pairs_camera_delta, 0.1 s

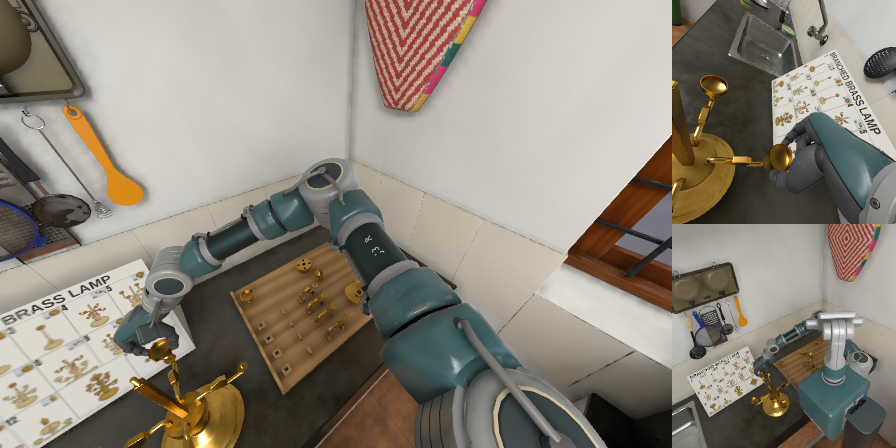R -387 271 487, 2 82 58, -96 17 -20, 25, tips 15 18 124, 14 70 125, 6 45 63, -10 42 56, -22 42 51. Base. Head -40 38. Camera 700, 0 -79 -62

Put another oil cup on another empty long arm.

position x=+1 y=+2 z=+1 grip=-15 thumb thumb_x=+1 thumb_y=+19 thumb_z=-4 index index_x=+3 index_y=-18 index_z=-5 middle middle_x=+0 middle_y=+0 middle_z=+0 ring ring_x=+0 ring_y=+1 ring_z=-1 little little_x=+1 little_y=-1 little_z=+1 | base forward=+0 left=+0 turn_left=+0.0
